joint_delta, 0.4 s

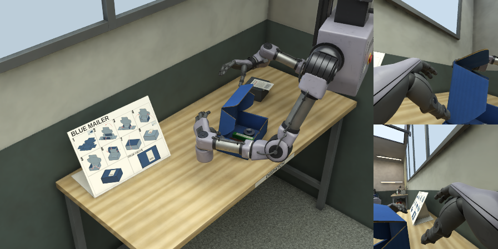R joints 8 18 99 92 -59 -28, 521 -137 244, 6 85 -53, 78 29 56, 90, tips 15 -6 124, 25 99 125, 5 99 125, -16 101 122, -39 98 105. L joints 10 18 76 111 -70 -53, 491 142 163, -1 -91 -42, -72 30 -63, 89, tips 15 6 124, 25 -99 125, 5 -98 125, -15 -98 121, -38 -95 107. Torso joints 595. Base. Camera -257 1810 1451, 38 -72 -58, -89 -46 -1

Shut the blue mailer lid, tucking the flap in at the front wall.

R525428573400426435500t500500500i500500500m500500500r500498500l500500500 L592471377438425325501t500501500i500500500m500499500r500500500l500498499
